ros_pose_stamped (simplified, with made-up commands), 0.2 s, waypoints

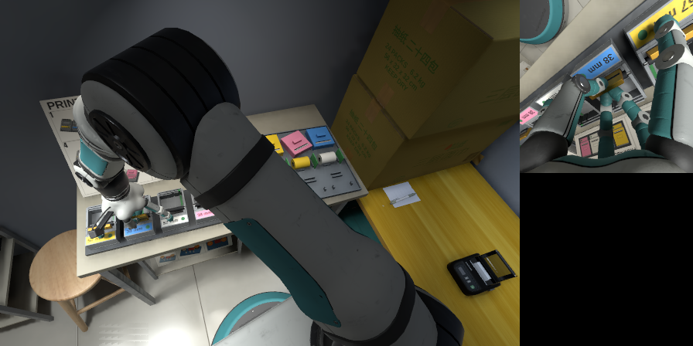R 562 255 76, 1 -1 -100, 98 -21 1, 3, tips 0 -9 146, 89 -29 145, 6 8 146, -6 8 146, -89 -29 145. Base. Camera 148 174 815, 44 -34 -83, -49 -87 10
pose: {position: {x: 0.5619, y: 0.2550, z: 0.0761}, orientation: {x: 0.779, y: 0.627, z: 0.000, w: 0.008}}
gripper: {position: 0.0032}
thumb: {thumb_x: 0.0000, thumb_y: -0.0094, thumb_z: 0.1459}
index: {index_x: 0.0892, index_y: -0.0294, index_z: 0.1453}
middle: {middle_x: 0.0055, middle_y: 0.0078, middle_z: 0.1462}
ring: {ring_x: -0.0060, ring_y: 0.0077, ring_z: 0.1465}
little: {little_x: -0.0890, little_y: -0.0285, little_z: 0.1449}
base: {forward: 0.0000, left: 0.0000, turn_left: 0.000}

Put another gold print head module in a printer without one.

pose: {position: {x: 0.5624, y: 0.2550, z: 0.0703}, orientation: {x: 0.779, y: 0.627, z: 0.000, w: 0.008}}
gripper: {position: 0.0224}
thumb: {thumb_x: 0.0000, thumb_y: 0.0210, thumb_z: 0.1203}
index: {index_x: 0.0888, index_y: -0.0294, index_z: 0.1454}
middle: {middle_x: -0.0095, middle_y: -0.0160, middle_z: 0.1242}
ring: {ring_x: 0.0082, ring_y: -0.0182, ring_z: 0.1245}
little: {little_x: -0.0891, little_y: -0.0285, little_z: 0.1448}
base: {forward: -0.0002, left: 0.0001, turn_left: 0.000}
